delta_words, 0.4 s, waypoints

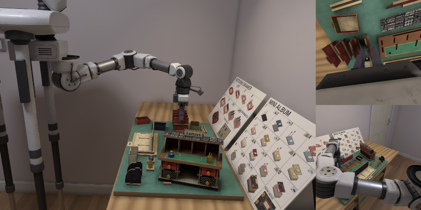R 130 407 1151, 0 100 -1, -1 -1 -100, 21. Base. Camera 506, 1 29 96, 100 -3 0

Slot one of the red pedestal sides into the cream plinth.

R down 12 near 1 tipaway 0 B500500500
